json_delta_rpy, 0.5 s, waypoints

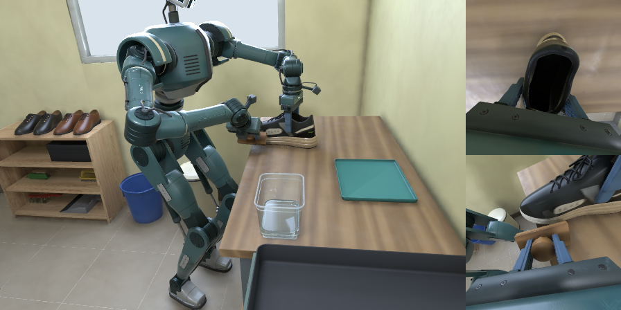R 328 -27 60, -12 72 -69, 99 14 -4, 37. L 442 90 74, -1 1 -100, 1 -100 -1, 70. Base. Camera 853 -1054 517, -46 78 -42, 87 48 -7

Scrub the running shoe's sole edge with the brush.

{"right": {"position": {"x": -47.5, "y": 47.8, "z": -11.1}, "rotation": {"roll": -2.8, "pitch": -0.4, "yaw": 0.0}, "grip": 0.00}, "left": {"position": {"x": -12.1, "y": -0.8, "z": 0.0}, "rotation": {"roll": -0.4, "pitch": -0.2, "yaw": -9.4}, "grip": 0.55}, "base": {"forward": -0.1, "left": 0.0, "turn_left": 0.0}}
